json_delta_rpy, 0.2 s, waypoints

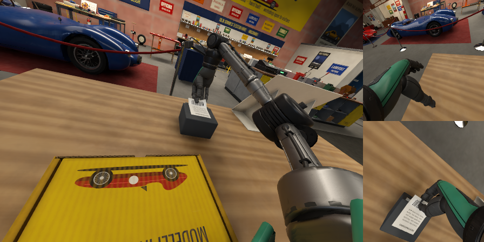R 584 -459 864, -54 35 -76, 64 -41 -64, 0, tips 15 37 124, 20 51 125, 4 51 124, -13 47 122, -28 49 110. L 638 114 1031, 16 -35 -92, -98 -18 -10, 96, tips 15 10 124, 21 -104 125, 4 -104 125, -12 -105 122, -28 -101 104. Base. Head -40 14. Camera 263 -60 1072, 57 -63 -54, -58 -76 27

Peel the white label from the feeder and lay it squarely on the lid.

{"right": {"position": {"x": -9.7, "y": 5.9, "z": 26.9}, "rotation": {"roll": -0.2, "pitch": -0.4, "yaw": -0.1}, "thumb": {"thumb_x": 1.3, "thumb_y": 15.6, "thumb_z": -5.4}, "index": {"index_x": -0.3, "index_y": -6.8, "index_z": -2.6}, "middle": {"middle_x": -0.2, "middle_y": -4.1, "middle_z": -1.9}, "ring": {"ring_x": 0.0, "ring_y": -0.1, "ring_z": 0.0}, "little": {"little_x": 0.0, "little_y": -0.1, "little_z": 0.0}}, "left": {"position": {"x": 1.0, "y": -0.8, "z": 0.2}, "rotation": {"roll": 0.3, "pitch": -0.1, "yaw": -0.6}, "grip": 0.99, "thumb": {"thumb_x": 0.1, "thumb_y": 0.1, "thumb_z": 0.4}, "index": {"index_x": -0.1, "index_y": 0.0, "index_z": 0.0}, "middle": {"middle_x": 0.0, "middle_y": -0.7, "middle_z": 0.5}, "ring": {"ring_x": -0.2, "ring_y": -0.2, "ring_z": 0.1}, "little": {"little_x": -0.3, "little_y": -1.2, "little_z": -0.5}}, "base": {"forward": 0.1, "left": 0.0, "turn_left": 0.0}}
